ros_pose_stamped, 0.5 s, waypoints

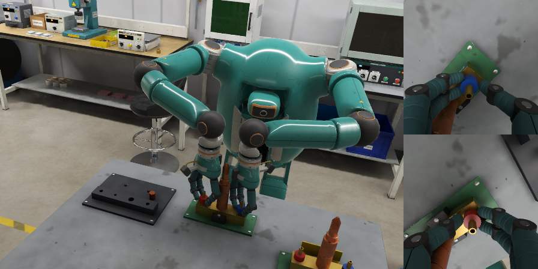R 508 -82 59, 0 -1 -100, -55 -84 1, 20, tips 0 -19 146, 12 18 146, -12 18 146. L 508 29 60, 0 -1 -100, 78 63 -1, 21, tips 0 20 145, 12 -18 146, -12 -19 146. Base. Camera 1267 120 681, -85 -25 -47, -31 95 6
right_pose: {position: {x: 0.5076, y: -0.0817, z: 0.0590}, orientation: {x: 0.958, y: -0.287, z: 0.002, w: 0.005}}
right_gripper: {position: 0.0203}
right_thumb: {thumb_x: 0.0000, thumb_y: -0.0191, thumb_z: 0.1456}
right_index: {index_x: 0.0115, index_y: 0.0182, index_z: 0.1464}
right_middle: {middle_x: -0.0115, middle_y: 0.0184, middle_z: 0.1462}
left_pose: {position: {x: 0.5076, y: 0.0286, z: 0.0599}, orientation: {x: -0.432, y: -0.902, z: 0.004, w: 0.001}}
left_gripper: {position: 0.0206}
left_thumb: {thumb_x: 0.0000, thumb_y: 0.0196, thumb_z: 0.1450}
left_index: {index_x: 0.0115, index_y: -0.0178, index_z: 0.1462}
left_middle: {middle_x: -0.0115, middle_y: -0.0185, middle_z: 0.1465}
base: {forward: 0.0000, left: 0.0000, turn_left: 0.000}

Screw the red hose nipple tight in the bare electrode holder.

right_pose: {position: {x: 0.5087, y: -0.0824, z: 0.0597}, orientation: {x: 0.804, y: -0.594, z: 0.001, w: 0.002}}
right_gripper: {position: 0.0001}
right_thumb: {thumb_x: 0.0000, thumb_y: -0.0014, thumb_z: 0.1379}
right_index: {index_x: 0.0115, index_y: 0.0038, index_z: 0.1410}
right_middle: {middle_x: -0.0115, middle_y: 0.0042, middle_z: 0.1407}
left_pose: {position: {x: 0.5088, y: 0.0267, z: 0.0600}, orientation: {x: -0.712, y: -0.702, z: 0.004, w: 0.001}}
left_gripper: {position: 0.0000}
left_thumb: {thumb_x: 0.0000, thumb_y: -0.0118, thumb_z: 0.1281}
left_index: {index_x: 0.0115, index_y: 0.0083, index_z: 0.1344}
left_middle: {middle_x: -0.0115, middle_y: 0.0070, middle_z: 0.1352}
base: {forward: 0.0000, left: -0.0001, turn_left: 0.000}
